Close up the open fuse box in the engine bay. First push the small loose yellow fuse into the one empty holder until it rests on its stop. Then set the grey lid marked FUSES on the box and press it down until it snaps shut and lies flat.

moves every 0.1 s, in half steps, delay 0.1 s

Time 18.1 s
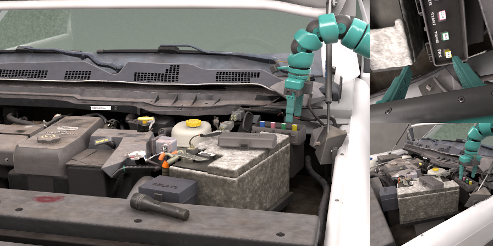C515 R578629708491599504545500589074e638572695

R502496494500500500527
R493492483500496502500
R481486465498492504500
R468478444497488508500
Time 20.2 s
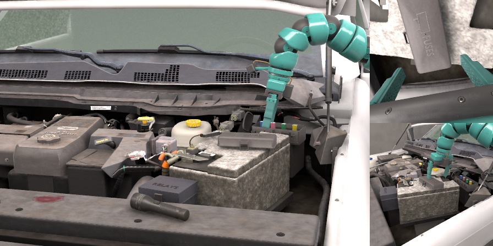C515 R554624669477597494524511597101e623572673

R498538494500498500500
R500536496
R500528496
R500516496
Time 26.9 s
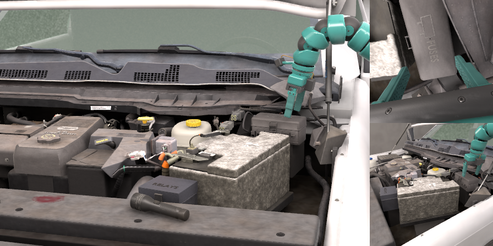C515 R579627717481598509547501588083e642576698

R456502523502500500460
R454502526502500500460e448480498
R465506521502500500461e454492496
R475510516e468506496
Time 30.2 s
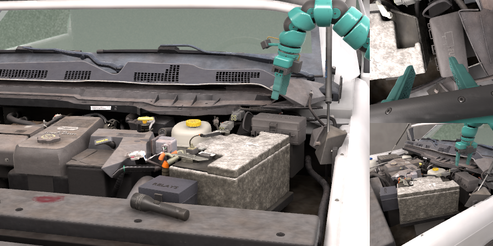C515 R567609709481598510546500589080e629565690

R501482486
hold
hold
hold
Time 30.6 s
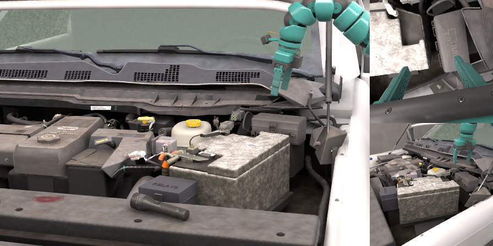C515 R567607708482598510546500589079e629563689

hold
hold
hold
hold
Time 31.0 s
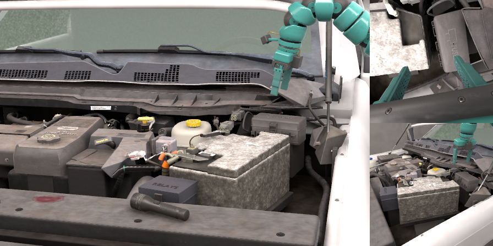C515 R567607708481598510546500589079e629563689

hold
hold
hold
hold
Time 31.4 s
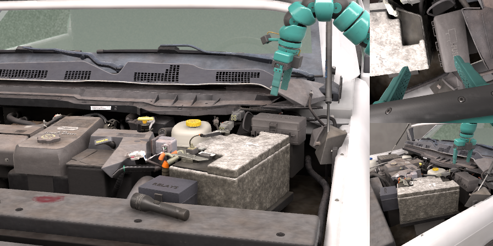C515 R567607708481598510546500589079e629563689

done
